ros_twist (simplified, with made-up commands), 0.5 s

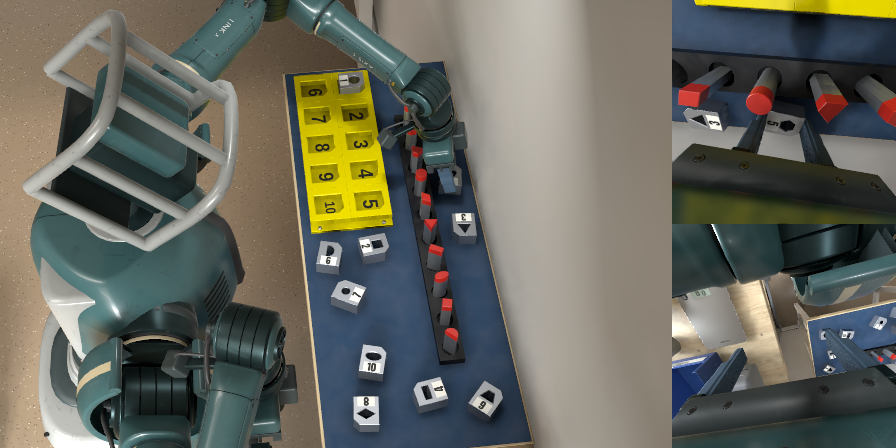R 180 -281 304, 0 0 -100, 0 100 0, 110. L 526 293 11, 25 -5 -97, 16 99 -1, 46. Base. Camera 218 -812 1429, 6 58 -81, 99 -11 -1

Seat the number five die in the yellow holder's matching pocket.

right_twist: {linear: {x: 0.000, y: 0.000, z: 0.000}, angular: {x: 0.00, y: 0.00, z: 0.00}}
right_gripper: {position: 0.110}
left_twist: {linear: {x: -0.008, y: -0.001, z: 0.126}, angular: {x: 0.00, y: 0.00, z: 0.00}}
left_gripper: {position: 0.037}
cmd_vel: {linear: {x: 0.000, y: 0.000}, angular: {z: 0.000}}
